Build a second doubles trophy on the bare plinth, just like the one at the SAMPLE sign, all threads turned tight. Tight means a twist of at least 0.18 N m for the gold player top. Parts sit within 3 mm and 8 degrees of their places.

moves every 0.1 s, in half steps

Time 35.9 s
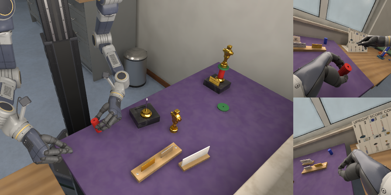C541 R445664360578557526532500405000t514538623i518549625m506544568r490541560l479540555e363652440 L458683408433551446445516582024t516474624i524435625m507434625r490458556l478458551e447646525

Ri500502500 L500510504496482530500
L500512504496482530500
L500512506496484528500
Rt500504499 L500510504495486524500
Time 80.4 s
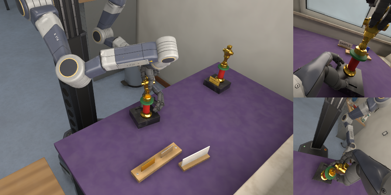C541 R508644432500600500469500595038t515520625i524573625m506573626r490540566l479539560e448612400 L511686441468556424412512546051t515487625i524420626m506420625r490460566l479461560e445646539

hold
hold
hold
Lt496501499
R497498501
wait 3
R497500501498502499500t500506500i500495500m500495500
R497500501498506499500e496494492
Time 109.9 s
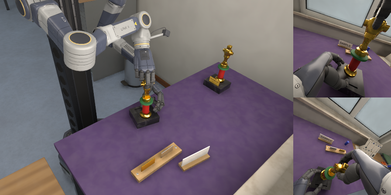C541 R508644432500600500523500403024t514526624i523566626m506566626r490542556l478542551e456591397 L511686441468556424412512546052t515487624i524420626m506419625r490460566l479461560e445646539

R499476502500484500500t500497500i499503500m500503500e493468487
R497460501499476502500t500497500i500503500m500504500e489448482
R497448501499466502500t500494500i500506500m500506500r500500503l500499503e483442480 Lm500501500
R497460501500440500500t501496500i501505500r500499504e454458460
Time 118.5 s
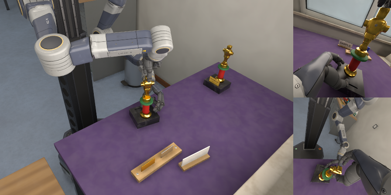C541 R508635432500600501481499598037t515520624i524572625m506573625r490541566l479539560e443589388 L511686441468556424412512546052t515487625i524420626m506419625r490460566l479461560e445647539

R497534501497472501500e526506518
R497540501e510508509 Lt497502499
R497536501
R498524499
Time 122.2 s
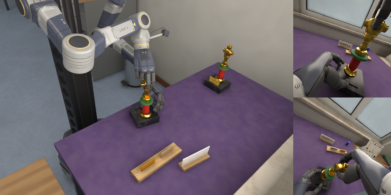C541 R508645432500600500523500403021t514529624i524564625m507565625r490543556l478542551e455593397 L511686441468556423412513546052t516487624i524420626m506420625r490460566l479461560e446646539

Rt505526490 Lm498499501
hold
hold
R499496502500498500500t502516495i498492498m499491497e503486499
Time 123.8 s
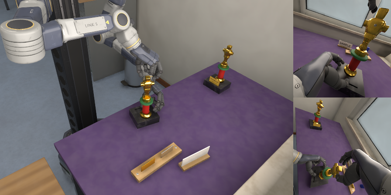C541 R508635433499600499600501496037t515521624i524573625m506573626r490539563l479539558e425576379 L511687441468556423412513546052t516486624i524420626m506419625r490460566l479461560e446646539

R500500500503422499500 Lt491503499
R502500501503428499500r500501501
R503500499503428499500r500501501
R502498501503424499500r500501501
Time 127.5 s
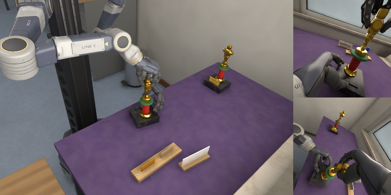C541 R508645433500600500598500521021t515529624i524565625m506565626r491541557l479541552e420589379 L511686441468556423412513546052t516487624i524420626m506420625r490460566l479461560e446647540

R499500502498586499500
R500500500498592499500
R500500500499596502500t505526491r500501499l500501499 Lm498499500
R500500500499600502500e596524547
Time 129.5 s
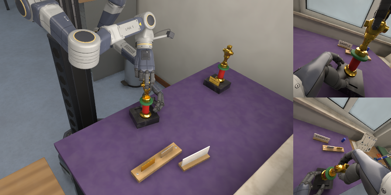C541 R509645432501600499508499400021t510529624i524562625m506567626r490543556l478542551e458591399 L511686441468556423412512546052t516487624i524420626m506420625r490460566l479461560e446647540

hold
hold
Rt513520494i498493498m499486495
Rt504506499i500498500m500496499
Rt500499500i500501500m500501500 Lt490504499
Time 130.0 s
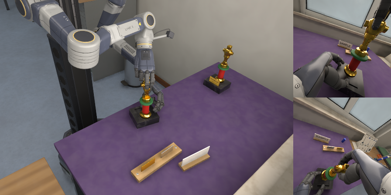C541 R509645432501600499509499400022t508527624i524562625m507567626r490543556l478542551e458591399 L511686441468556423412512546052t516486624i524420626m506419626r490460566l479461560e446647540

Rt501498500i500502500m500502500
Rt502497500i500504500m499503500
Rt502496500i500505500m500504500
Rt504492500i500509500m500508499r500498504l500500503
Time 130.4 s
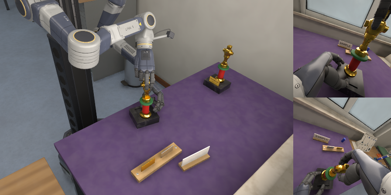C541 R509645432501600499507499400031t510523624i524567625m506572626r490543556l478542551e458591400 L511686441468556423412513546052t516487624i524420626m506420625r490460566l479461560e446647540

Rt504494500m500504499r500499504l500499504
Rt504497500r500498507l501497506
Rl500498503 Lt490503500
Rr500499505
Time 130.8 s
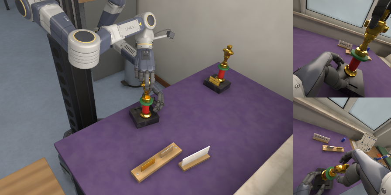C541 R509645432501600499507499400040t514519624i523573625m506575625r490540564l478540557e458591400 L511686441468555423412512546052t516487624i524420626m506420626r490460566l479461560e446647540

Rr500500502l500500502 Lm498500500
Rr500500502
Ri500501501
Rl501500501
Lt490504499
hold
Rl500499501
Lm497500500
R497494501500502500500t501504501i500493500m500495500 L496508501
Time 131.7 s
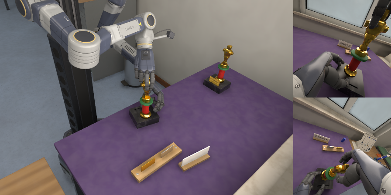C541 R509645432501600499507499400041t514519624i524575626m506575625r490540566l479539560e458591400 L511686441467555423412512546052t516486625i524420626m506419625r490460566l479461560e446647540

R496472501501506503500t501511501m500488500e508462500 L497488501
R494448500i500493499e506428494 L501464504t491504499
R492428493506498500500t500505500i500494500m500499500e487406481 L514436510500500500500t494504499m501501500e492496500
R484420483513492498500t501508498i500493499m500495498r500500499l500500499e461396465 L527418515t504499500m502500500
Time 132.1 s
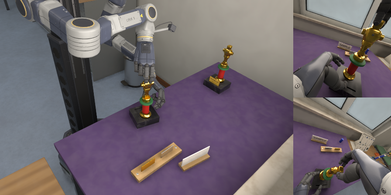C541 R508635432500600502506502400023t515527625i524566626m506565626r490540566l479539560e458578398 L513679442467556424412512546055t507490624i524420626m504420625r490460566l479461560e444646539

R472430462518486495500t501509497i500493498m500496498r500500498l500501498e428404450 L536412518501502503500t508497501m502500500
R464444447523484493500t500508497m500494498r500500497l501500497e398428439 L542410519503502503500
R462458440529482494500t499496501i500502501m500501501r500500501l500500501e383466439 L546410521503502503500t504498500m501500500
R462464440531480493500t500502500i499500500m500499500r500500501l500500501e377500445 L547412523503504505500
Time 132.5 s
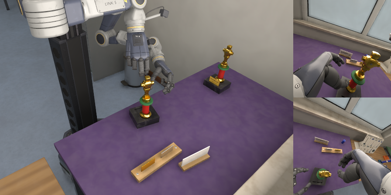C541 R501622422503598519518518403011t515535622i524560624m506562624r490540564l479539558e438562386 L522659446465557425412509547052t514487625i524420626m506420625r490460566l479461560e451649537

R459464435530478492500t501510497i499495498m500495498r500501498l500501498e368516453 L554418527503504505500
R457464430530478492500t500498501i500502501m500501501r500500501l500500501 L558438529503504505500
R457468428530480492500 L552496527504504508500
R460478427530480491500l500500502 L540550519504504508500
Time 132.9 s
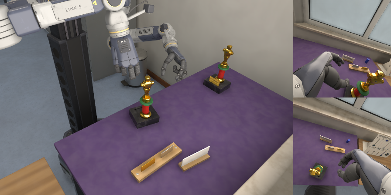C541 R493614407504591542534538414013t515534624i523562625m506562625r490540566l478539559e410568377 L534649452461557428414503550052t515487624i524420626m506420625r490460566l479461560e467653534

R468492427532478491500m500501500e426570496 L522566511
R476508430528480492500 L506560506501502503500
R483526432521484488500 L499548502
R493540435513490479500 L499532502
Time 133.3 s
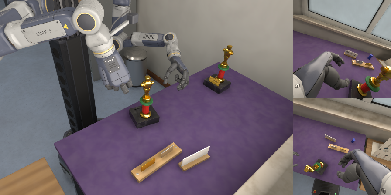C541 R487615392503580560549551430017t515531624i523563626m506563625r490540566l478539560e396583378 L537662453458557430414500552052t515487624i524420626m506420625r490460566l479461560e467652534

R502558440501496471500 L499514502
R509574444494502467500e457580524
R517584453491504468500e466582529
R524590457491506470500e479582533
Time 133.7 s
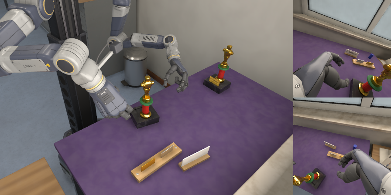C541 R490631379521577560560538430017t515531624i523563626m506563625r490540566l478539560e388600383 L536664453458557430414500552052t515487624i524420626m506420625r490460566l479461560e466653534

R528594463491506470500e491582537
R532596466492504470500e498582541
R530598470491504468500e504584547
R528596469492506466500e511582554
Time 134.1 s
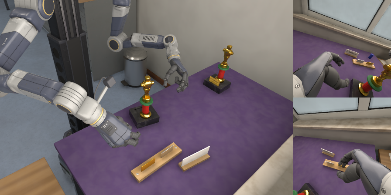C541 R497652370541573555565519426017t515531624i523563626m506563625r490540566l478539560e387618392 L537664453458557430414500552052t515487624i524420626m506420625r490460566l479461560e466653534

R525592472493506469500e519572552
R522586476493504475500
R519576481493504483500
R514564488495502490500
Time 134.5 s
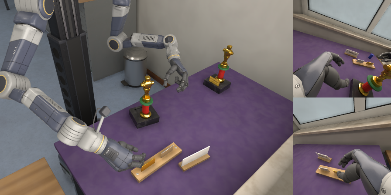C541 R502670363556566550565504424017t515531624i523563626m506563625r490540566l478539560e392632401 L537664453458557430414500552052t515487624i524420626m506420625r490460566l479461560e466652534

R508546494496502492500
R504530499498502493500
R502514501
R499504502
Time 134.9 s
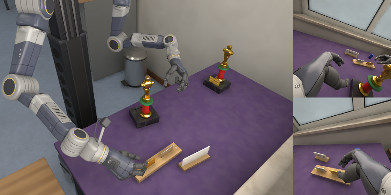C541 R504678362559564549564500423017t515531624i523563626m506563625r490540566l478539560e396635405 L537664453458557430414500552052t515487624i524420626m506420625r490460566l479461560e466652534

hold
hold
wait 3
R501496503
L501500504
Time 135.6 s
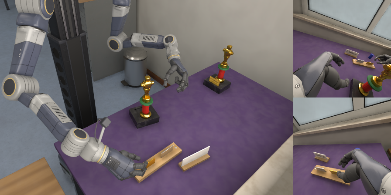C541 R504678362559564549564500423017t515531624i523563626m506563625r490540566l478539560e396635405 L537664453458557430414500552052t515487624i524420626m506420625r490460566l479461560e466652534

hold
R499498504
hold
hold
R505508506
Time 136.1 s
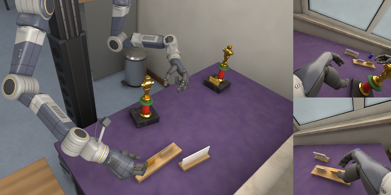C541 R504678362559564549564500423017t515531624i523563626m506563625r490540566l478539560e396635405 L537664454458557430414500552052t515487624i524420626m506420625r490460566l479461560e466652534

R513522512
R518532516
R514538515
R507538511
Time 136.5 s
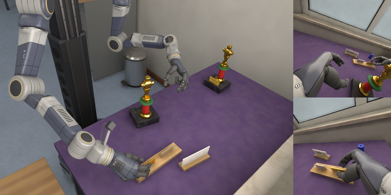C541 R507686365559564549564500423017t515531624i523563626m506563625r490540566l478539560e400637407 L537664454458557430414500552052t515487624i524420626m506420625r490460566l479461560e466652534

R503530505e513502500
R501518503e508498496
Re504500499
hold
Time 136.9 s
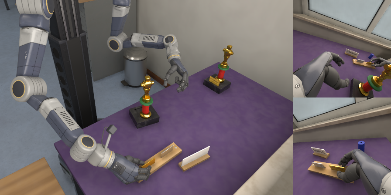C541 R508689365559564549564500423017t515531624i523563626m506563625r490540566l478539560e402638407 L537664454458557430414500552052t515487624i524420626m506420625r490460566l479461560e466652534

L499498502
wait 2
Rt500501500i500498499
Rt500505500i500494499m500495500
hold
Rt500505500i500496500m500495500
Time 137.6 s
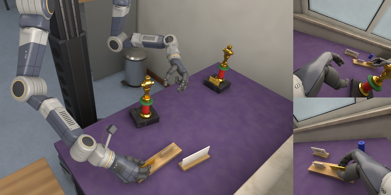C541 R508689365559564549564500423010t515534624i523558625m506559625r490540566l478539560e402638407 L537664454458557430414500552052t515487624i524420626m506420625r490460566l479461560e467653534

Rt500504500i500496500m500495500
Rt500504500i500496500m500495500
Rt500504500i500496500m500495500
Rt500505500i500496500m500495500
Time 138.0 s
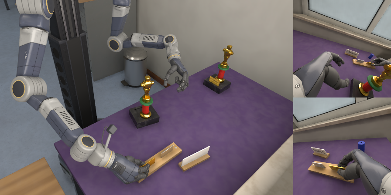C541 R508689365559564549564500423002t515538625i523554625m506555625r490540566l478539560e402638407 L537664454458557430414500552052t515487624i524420626m506420625r490460566l479461560e467653534

Rt500504499i500499500m500498499
Rt501509496i499497498m499497497r500500498l501500498
Rt501514494i498495497m499494496r500500497
Rl501500497
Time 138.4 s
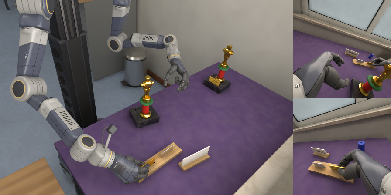C541 R508689365559564549564500423000t515540624i523554625m506554625r490540565l479539558e402638407 L537664454458557430414500552052t515487624i524420626m506420625r490460566l479461560e467653534

Ri499494498m500493497r500500497
Rr500500497l500500498e506504506
Rr500500497l500500498e514512517
Rr500500497l500500498e518518522
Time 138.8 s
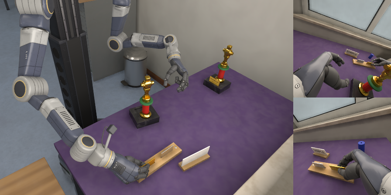C541 R508689365559564549564500423000t515540624i524554625m507553625r491540561l479540555e403639409 L537664454458557430414500552052t515487624i524420626m506420625r490460566l479461560e466652534

Re520518523
Rr500501497l500501498e522516524
Re522514524
Re523512522
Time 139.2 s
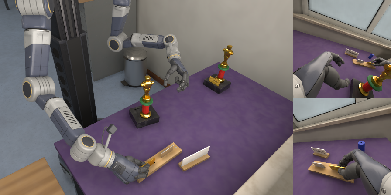C541 R508689365559564549564500423000t515540624i524553625m507553625r491541558l479540553e407643414 L537664454458557430414500552052t515487624i524420626m506420625r490460566l479461560e466652534

Rr499501499l500501498e525510520
Re525510520
R499498502e524508518
Rr500501499e524506516
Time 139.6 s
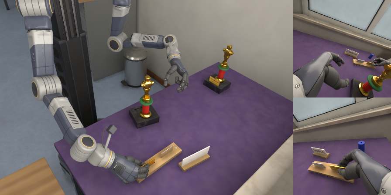C541 R508689365559564549564500423000t515540624i524553625m507553625r490541557l478541551e412645419 L537664454458557430414500552052t515487624i524420626m506420625r490460566l479461560e466653534

Re526504517
Re526504517
Re525504514
Re526502512
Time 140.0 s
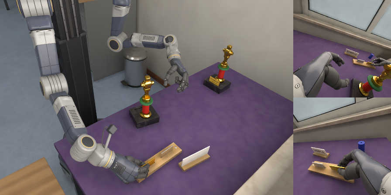C541 R508689365559564549564500423000t515540624i524553625m507553625r490542556l478541551e417646423 L537664454458557430414500552052t515487624i524420626m506420625r490460566l479461560e466652534

R499484502
R499462504499500502500e506502508
R488446519496498505500
R474442544493498508500
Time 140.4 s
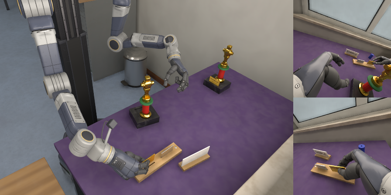C541 R507683367558566549564500423000t515540624i524553625m507553625r490542556l478541551e418648427 L537664453458557430414500552052t515487624i524420626m506420625r490460566l479461560e466652534

R460448567492498512500
R451458583491496514500
R449468591491496516500
R449476595491496516500
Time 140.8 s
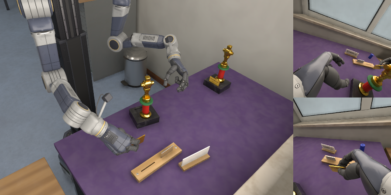C541 R496674383549575544565502424000t515540624i524553625m507553625r490542556l478541551e410652442 L537664454458557430414500552052t515487624i524420626m506420625r490460566l479461560e466652534

R455482599491494514500
R460486603491494514500
R467490605495500511500
R479496609497508501500
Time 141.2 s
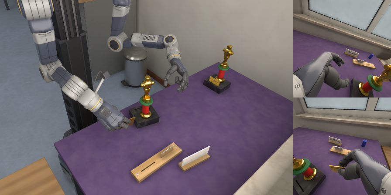C541 R487671405541582539566503425000t515540624i524553625m507553625r490542556l478541551e400652460 L537664454458557430414500552052t515487624i524420626m506420625r490460566l479461560e467652534

R491504610502512494500
R502510609505516491500
R514514605505520489500
R524520599506524487500e459454579
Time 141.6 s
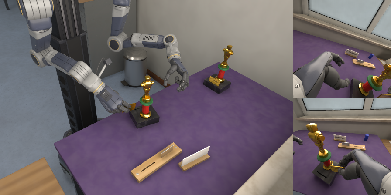C541 R488673428550579535556502417000t515540624i524553625m507553625r490542556l478541551e386645480 L537664454458557430414500552052t515487624i524420626m506420625r490460566l479461560e467652534

R533522583504522487500
R540524561504516489500
R537522535502510492500e517494520
R529518509501506496500e518506502
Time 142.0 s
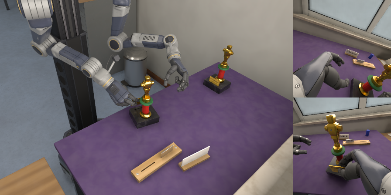C541 R496677442561574530544500410000t515540624i524554625m507553625r490542556l478541551e386639491 L537664454458557430414500552052t515487624i524420626m506420625r490460566l479461560e467653534

R518512497e514508494
Rt502512496i498493497r500501499e508504496
hold
hold
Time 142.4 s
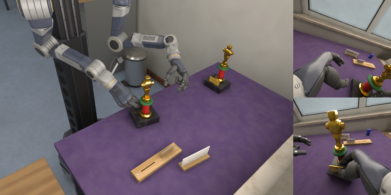C541 R499679441561573530544500410000t515540624i523553625m507553625r490543556l478541551e388640490 L537664454458557430414500552052t515487624i524420626m506420625r490460566l479461560e467653534

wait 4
R498500499
hold
hold
R497500501500502500500
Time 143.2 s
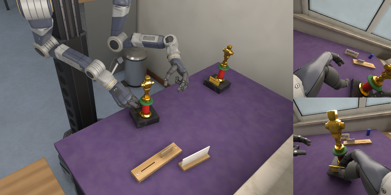C541 R499679441561573530543500410000t515540624i523553625m507553625r490543556l478541551e388640490 L537664454458557430414500552052t515487624i524420626m506420625r490460566l479461560e467653534

R496502501499502497500e494498500
R497504503495502494500e488498498
R497504503494504494500
R497504503495504494500
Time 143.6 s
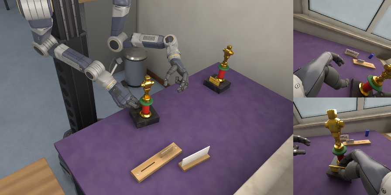C541 R498680442565572526541496409000t515540624i523553625m507553625r490543556l478541551e387639491 L537664454458557430414500552052t515487624i524420626m506420625r490460566l479461560e467653534

R499504502
R500506500
R498506499
R498504499
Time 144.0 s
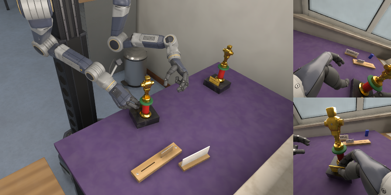C541 R499682441565572525541495409000t515540624i523553625m507553625r490543556l478541551e387639491 L537664454458557430414500552052t515487624i524420626m506420625r490460566l479461560e467653534

hold
R497500501
R497500503
R497502503
